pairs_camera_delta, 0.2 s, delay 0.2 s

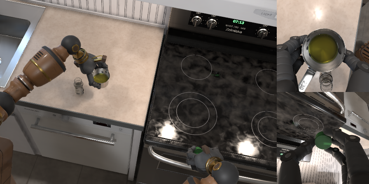R 216 220 1156, -14 -8 99, -93 35 -11, 32, tips 0 -24 145, 23 10 146, 0 25 145, -23 9 145. L -170 -64 1432, 39 51 76, -13 86 -50, 68, tips 0 44 145, 23 -37 146, 0 -41 146, -23 -35 146. Camera 1306, 7 -54 -84

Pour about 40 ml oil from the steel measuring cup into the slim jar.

R: position x=-1 y=+1 z=-1 rotation rx=+0.0 ry=+0.1 rz=+0.1 grip=-15 thumb thumb_x=+0 thumb_y=+28 thumb_z=-12 index index_x=+0 index_y=-12 index_z=-5 middle middle_x=+0 middle_y=-20 middle_z=-8 ring ring_x=+0 ring_y=-10 ring_z=-5 | L: position x=-61 y=-41 z=-21 rotation rx=+6.9 ry=-1.6 rz=+15.9 grip=-14 thumb thumb_x=+0 thumb_y=-34 thumb_z=-8 index index_x=+0 index_y=+21 index_z=-4 middle middle_x=+0 middle_y=+19 middle_z=-3 ring ring_x=+0 ring_y=+21 ring_z=-4
